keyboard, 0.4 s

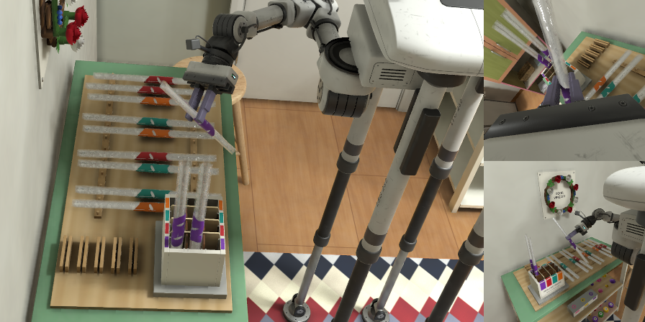R 36 1069 1252, -27 52 -81, -82 32 48, 17. Base. Camera 1366, 9 69 72, 99 -13 0

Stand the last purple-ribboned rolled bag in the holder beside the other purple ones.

> d29 r52 s42 k10 q10 j9 x1
